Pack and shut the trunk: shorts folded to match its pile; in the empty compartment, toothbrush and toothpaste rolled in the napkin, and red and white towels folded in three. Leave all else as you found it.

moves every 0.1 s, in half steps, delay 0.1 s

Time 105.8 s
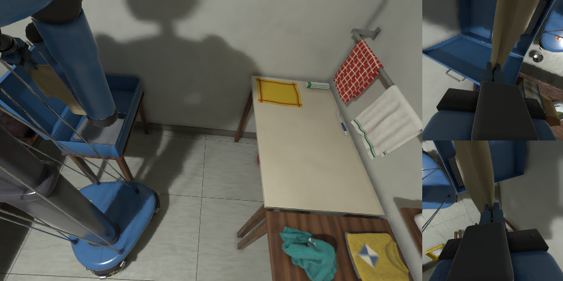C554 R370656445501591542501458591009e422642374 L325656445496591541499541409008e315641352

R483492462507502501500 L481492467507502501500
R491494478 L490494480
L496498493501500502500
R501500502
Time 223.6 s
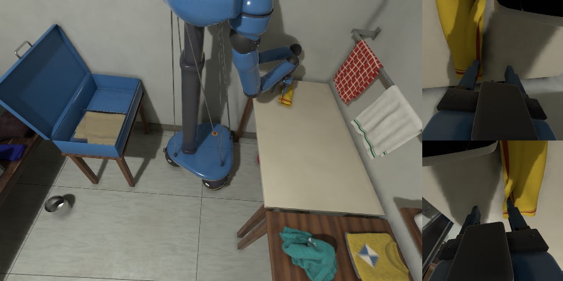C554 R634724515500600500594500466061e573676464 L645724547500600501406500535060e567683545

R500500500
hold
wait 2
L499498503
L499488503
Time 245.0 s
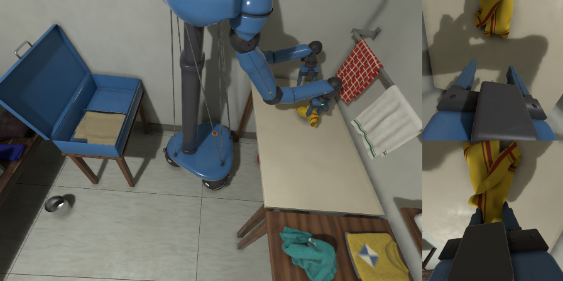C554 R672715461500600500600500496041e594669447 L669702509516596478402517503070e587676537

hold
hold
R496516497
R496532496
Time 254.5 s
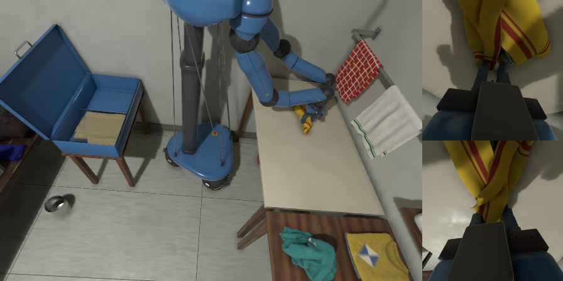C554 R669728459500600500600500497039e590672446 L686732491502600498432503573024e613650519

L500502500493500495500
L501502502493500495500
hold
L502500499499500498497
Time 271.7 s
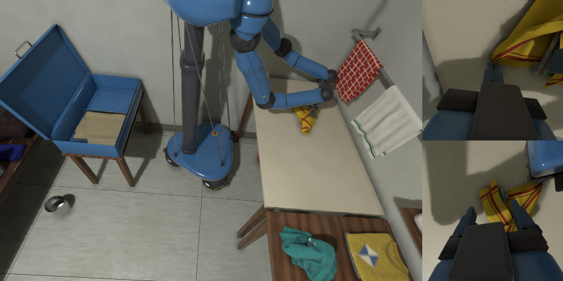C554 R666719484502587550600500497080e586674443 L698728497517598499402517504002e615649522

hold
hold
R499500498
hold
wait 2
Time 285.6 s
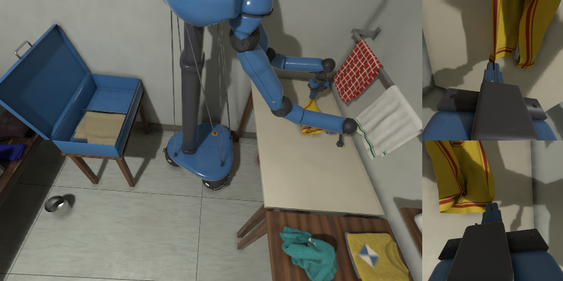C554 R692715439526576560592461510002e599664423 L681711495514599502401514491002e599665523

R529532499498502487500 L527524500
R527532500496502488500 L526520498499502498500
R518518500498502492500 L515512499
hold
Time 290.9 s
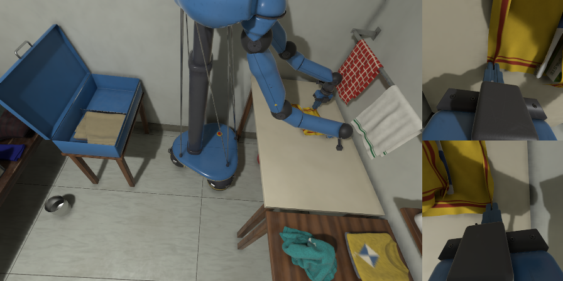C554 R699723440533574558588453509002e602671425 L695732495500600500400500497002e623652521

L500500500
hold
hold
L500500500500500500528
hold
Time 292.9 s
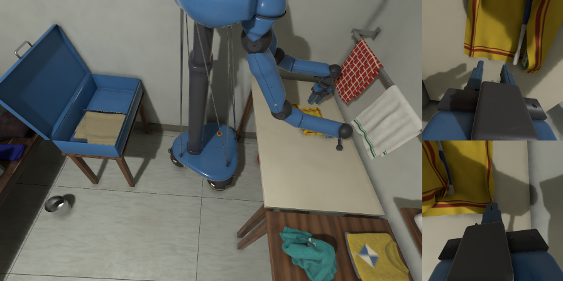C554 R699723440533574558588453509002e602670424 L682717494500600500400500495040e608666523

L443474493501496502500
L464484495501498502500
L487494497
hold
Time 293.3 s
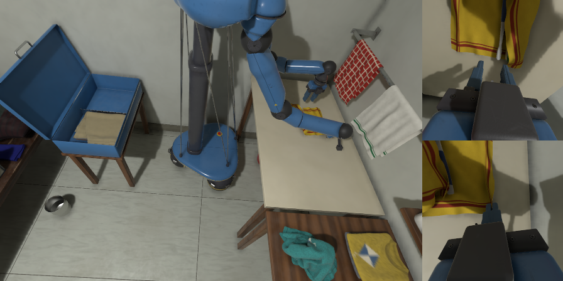C554 R699723440533574558588453509002e602671424 L674714493500600500400500493040e602670524

hold
hold
hold
L494520492500492500484
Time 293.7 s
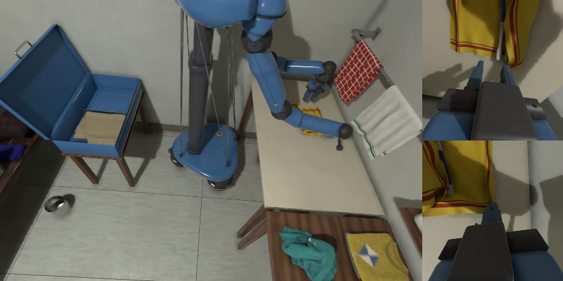C554 R699723440533574558588453509002e602671425 L674714492500600500400500493040e603670524

L487542484500484500500
L485550479500484500500
L488544479500486500500
L492526488500490500500
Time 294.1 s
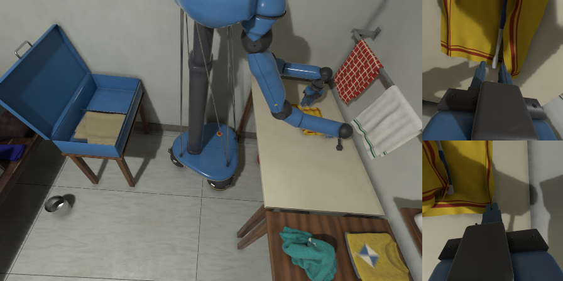C554 R699723440533574558588453509002e602671425 L672723488500600500402500482024e600671523

hold
hold
hold
hold
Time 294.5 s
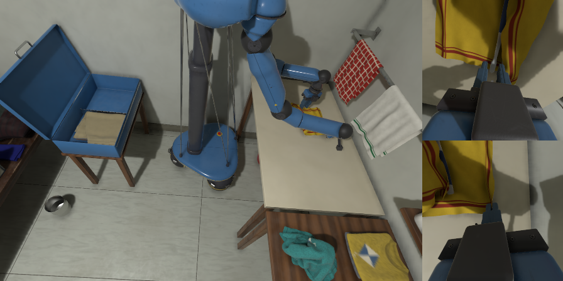C554 R699723440533574558588453509002e602671425 L672724488500600500402500480024e600672523

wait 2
L499510503
L500522504
L501526506
L501524506
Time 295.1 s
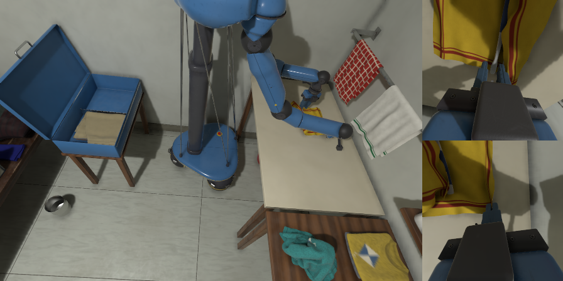C554 R699723440533574558588453509002e602671424 L672727488500600500402500480024e600672523

hold
L500504500
hold
hold
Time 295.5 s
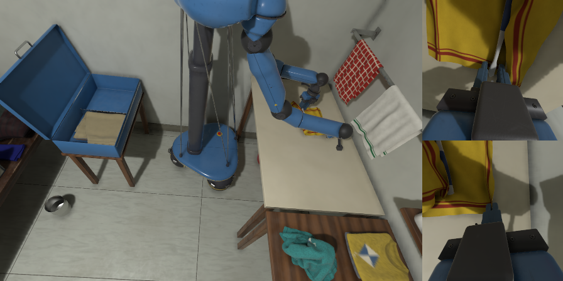C554 R699723440533574558588453509002e602671425 L672730489500600500402500480024e600672523

hold
L500498500500500500494
hold
hold
hold
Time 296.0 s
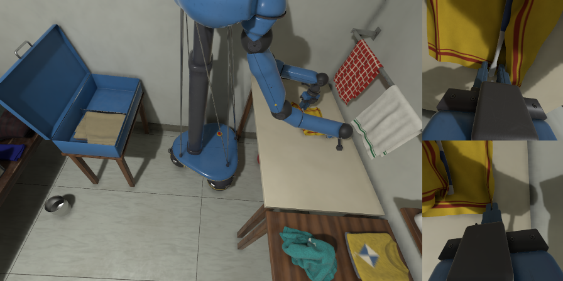C554 R699723440533574558588453509002e602671425 L672730489500600500402500480019e600672523

L498500501500500500494
hold
L500500500500500500495
hold
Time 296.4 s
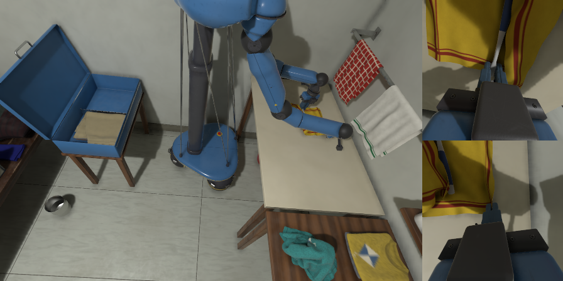C554 R699723440533574558588453509002e602671424 L672730489500600500402500480013e600672523

L500498500500500500496
L500500500500500500504
L500500500
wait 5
L499498512
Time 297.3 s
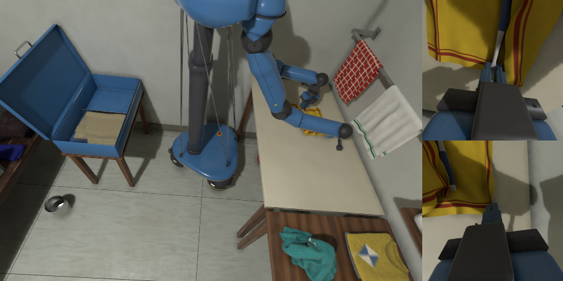C554 R699723440533574558588453509002e602671424 L672730489500600500402500480012e600672523

L497498521
L496498524
L495498525
L495498527
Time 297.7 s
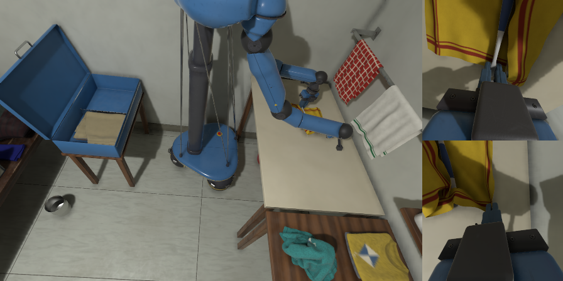C554 R699723440533574558588453509002e602671424 L671730494500600500402500480012e598674526

L496498524
L500498513
L500500504
hold
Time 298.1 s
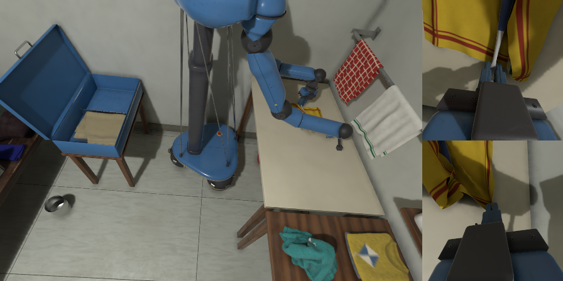C554 R699723440533574558588453509002e602671424 L671730497500600500402500480012e597674528

hold
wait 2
L498500501
hold
hold
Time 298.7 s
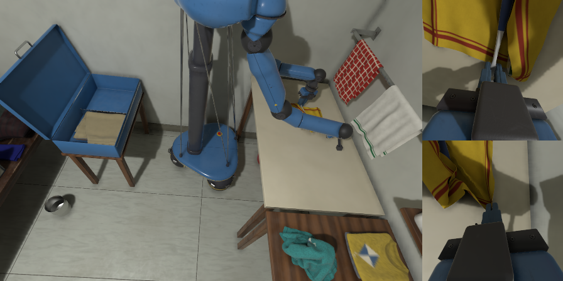C554 R699723440533574558588453509002e602671424 L671730497500600500402500480012e597674528

hold
hold
hold
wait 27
R494500492499500503500
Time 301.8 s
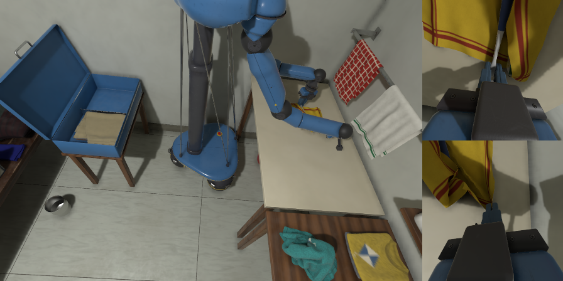C554 R699723440533574558588453509002e602671424 L671730497500600500402500480012e597674528

R486500485498500505500 L500498500
R484502481498500505500 L500496500
R484502481500500504500 L500494500
R484502481501500506500
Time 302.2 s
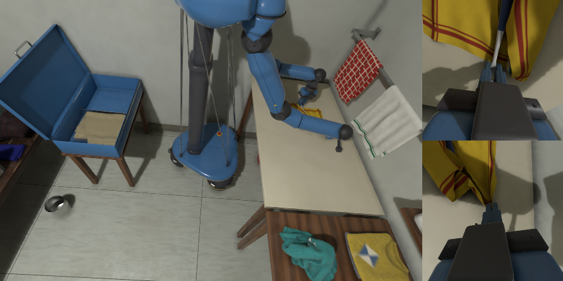C554 R696724436531576558590457509002e601671423 L671729497500600500402500480012e597674528

R483502479499500507500 L498496501
R484500477499500507500 L498496505
R484498477497500508500 L497498508
R483498475497500508500 L496498511
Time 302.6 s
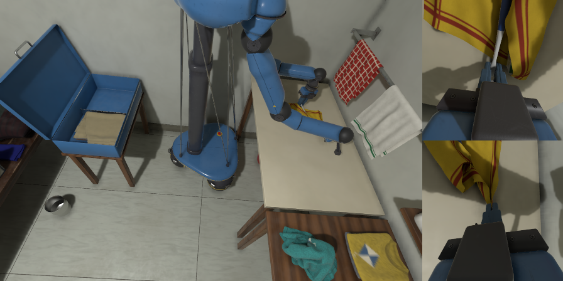C554 R692724431526578557592462510002e601671422 L671729498500600500402500480012e597675528

R483498475499500507500 L498498510
R490500485500500504500 L498498505
R499500494499500503500
L499500503
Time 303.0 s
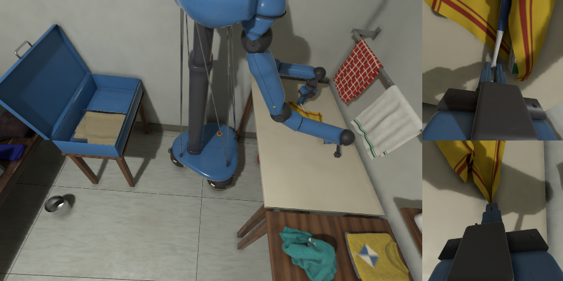C554 R690724428523578558593466510002e601670420 L670728499500600500402500480012e596675529

R501498497
hold
hold
hold
L498498505500500500490
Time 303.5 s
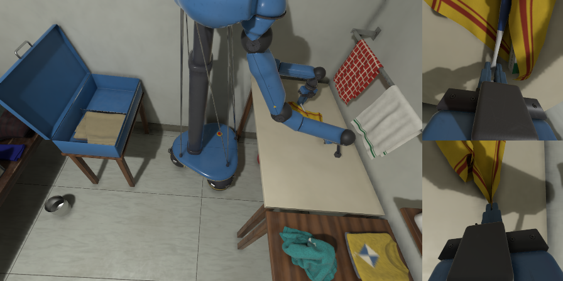C554 R690724428522579558594466510002e601670420 L670728499500600500402500480012e596675529

L498498510
L498500510
L499498507
L498498505
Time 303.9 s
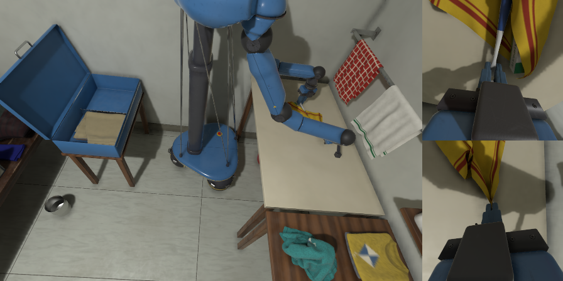C554 R690724428523579557594466510002e601670420 L670728501500600500402500480012e596675529

hold
hold
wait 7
L501498506
L501496511
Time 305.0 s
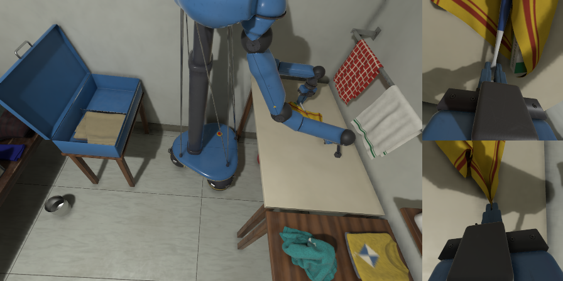C554 R690724428523579557594466510002e601670420 L670728501500600500402500480012e596676530

L501496511
L502496513
L502496513
L502496513
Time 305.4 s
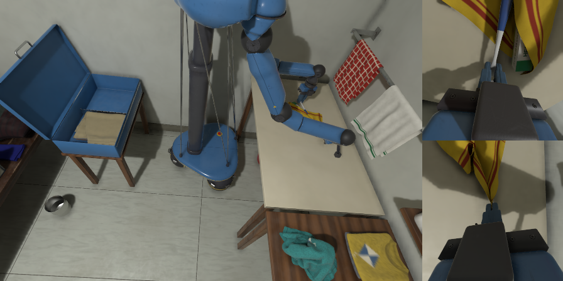C554 R690724428523579558594466510002e601670420 L671727503500600499402500480012e596676530

hold
hold
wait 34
L497500508
L496500511
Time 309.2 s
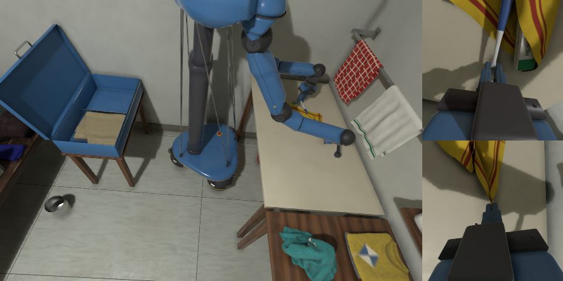C554 R690724428522579558594466510002e601670420 L671727504500600499402500480012e596676531

L496500513
L496500513
hold
hold
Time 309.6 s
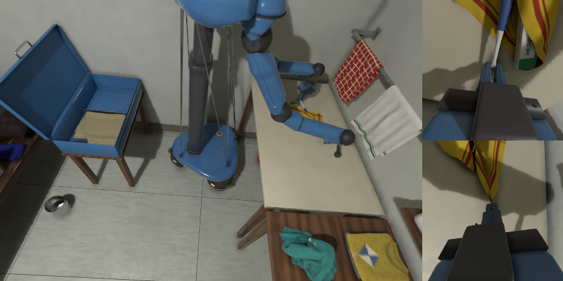C554 R689724429522578558594466510002e601670420 L671727506500600499402500480012e595676531

L499500507
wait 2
L496500511
L496500515
L497502517
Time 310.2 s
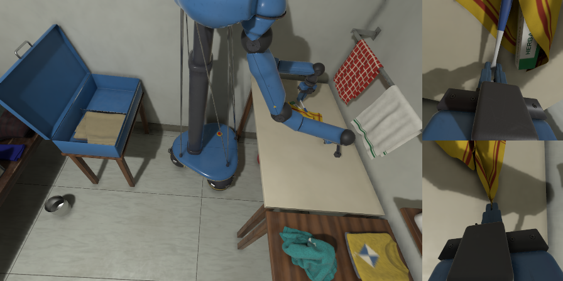C554 R689724429522578558594466510002e601670420 L670727506500600499402500481012e595676532

L497502517
hold
hold
hold
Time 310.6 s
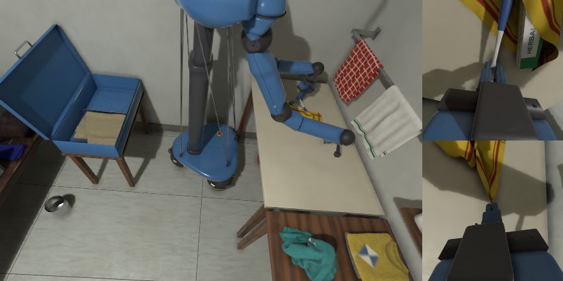C554 R689724429522578559594466510002e601670420 L670727507500600498402500481012e594677532

hold
hold
hold
hold
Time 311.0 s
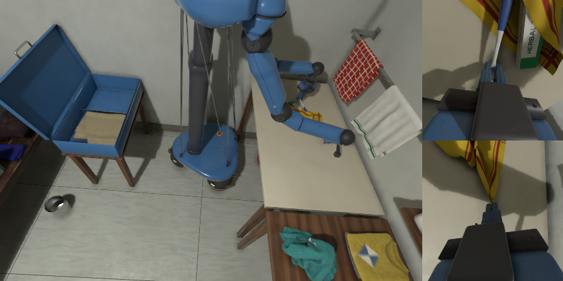C554 R689724429522578559594466510002e601670420 L670727507500600498402500481012e594677532

hold
hold
hold
L498502510507498487500
L498502510511498472500
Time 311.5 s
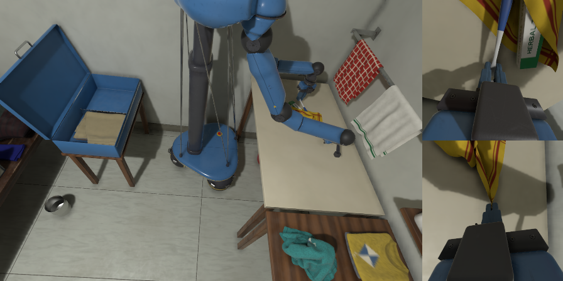C554 R690724429522578558594466510002e601670420 L670727508502600499402501480012e592678533

L500500504510500466500
L501498502507500465500
L502500499506500468500
L503500501506500468500
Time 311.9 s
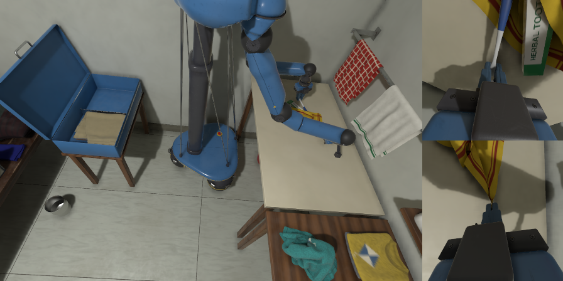C554 R690724428523579557593466510002e601670420 L670727509526596505406527481012e580682535

L503498501508500467500
L500498500506500468500
L500498500504500480500
hold
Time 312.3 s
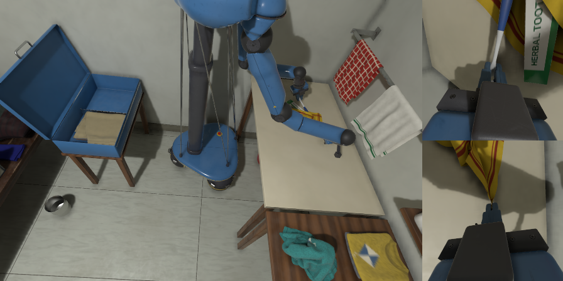C554 R690724428523579557594466510002e601670420 L671727509546588509414547482012e572684537

hold
hold
hold
hold
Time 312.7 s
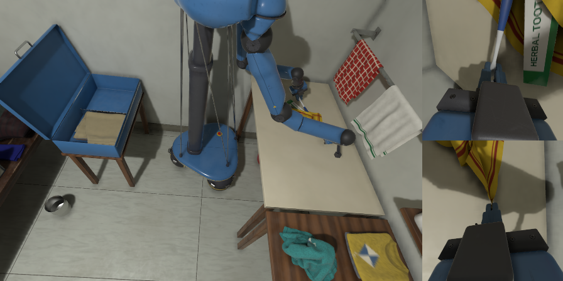C554 R690724428523579557594466510002e601670420 L671727509549587510415550483012e571685537

L498500501497500513500
L498502501495500527500
L498502501494500532500
L498502501494500532500
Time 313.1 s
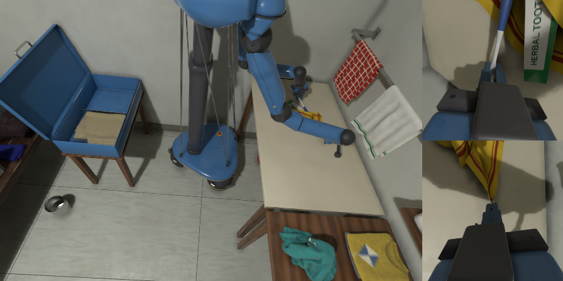C554 R690724428523579557593466510002e601670420 L671727509537593507409538482012e578683535

L498502501494500532500
L498500501494500532500
L497498499495500531500
L497498499495500531500
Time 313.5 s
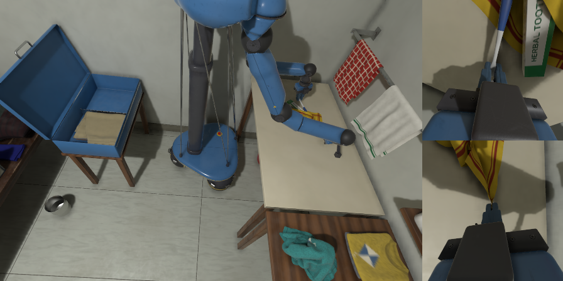C554 R690724428523579557594466510002e601670420 L670727509513599502403514481012e589679533

L496500500494500532500
L498500501494500532500
L498498501493500530500
L498496501493500530500
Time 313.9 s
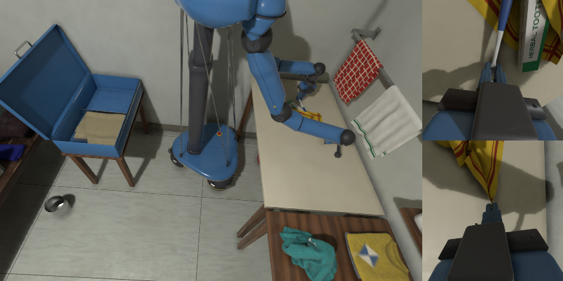C554 R690724428523579557594466510002e601670420 L670727508489599498403488481012e601673532

L497496499495500531500
L497496499495500530500
L498496501497500517500
hold
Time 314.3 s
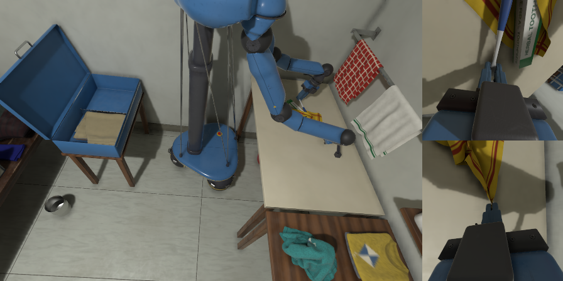C554 R690724428523579557594466510002e601670420 L670727508467594493408466482012e612666531

L498498501500500500500
hold
hold
hold
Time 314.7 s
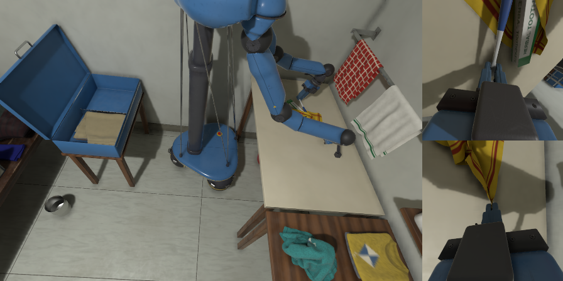C554 R690724428523579557593466510002e601670420 L669727508466594493408466482012e612666531

hold
L499498512504500489500
L496498524505500478500
L492498529505500473500
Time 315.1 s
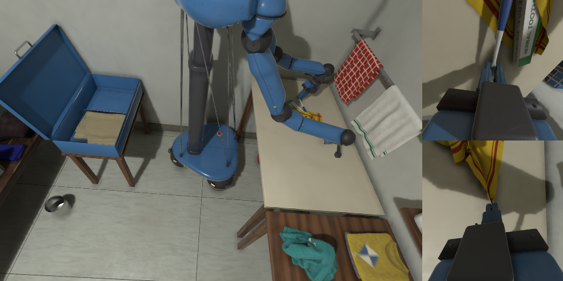C554 R690724428523579557594466510002e601670420 L670727509470595494407469481012e610667532

L494494528505500475500
L496484524506500481500
L499472516504500487500
L499468512503500487500
